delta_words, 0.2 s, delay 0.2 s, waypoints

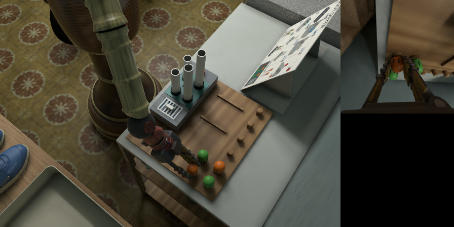R 36 1012 324, 52 82 -21, 37 0 93, 37. Camera 1067, -3 88 47, 100 3 0

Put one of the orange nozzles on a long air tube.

R up 34 away 2 tipaway 0 close 10
